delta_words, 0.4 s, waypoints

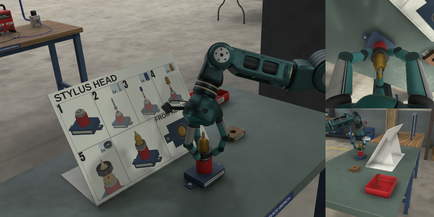R 69 503 783, 1 100 0, 70 -1 71, 38, tips 0 -28 152, 24 14 151, -23 13 151. Camera 1448, -3 43 90, 100 8 0

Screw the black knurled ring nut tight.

R up 1 cw 32 tipleft 1 open 7t500496500i503502501m497502501
